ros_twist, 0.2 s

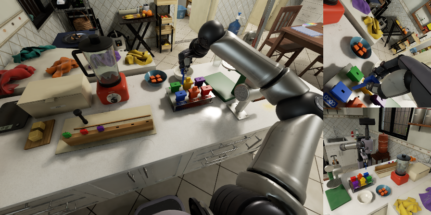R 557 -250 238, 0 0 -100, 100 3 0, 7, tips 13 30 104, 20 50 105, 5 50 105, -8 36 47. Base. Head -16 50. Camera 124 -23 564, 61 -18 -77, -28 -96 0

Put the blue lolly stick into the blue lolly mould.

twist: {linear: {x: -0.003, y: 0.002, z: -0.121}, angular: {x: 0.00, y: 0.00, z: 0.02}}
gripper: {position: 0.000}
thumb: {thumb_x: 0.000, thumb_y: 0.000, thumb_z: 0.000}
index: {index_x: 0.000, index_y: 0.000, index_z: 0.000}
middle: {middle_x: 0.000, middle_y: 0.000, middle_z: 0.000}
ring: {ring_x: 0.000, ring_y: 0.000, ring_z: 0.000}
cmd_vel: {linear: {x: 0.000, y: 0.000}, angular: {z: 0.00}}
head: {pan: 0.00, tilt: 0.00}
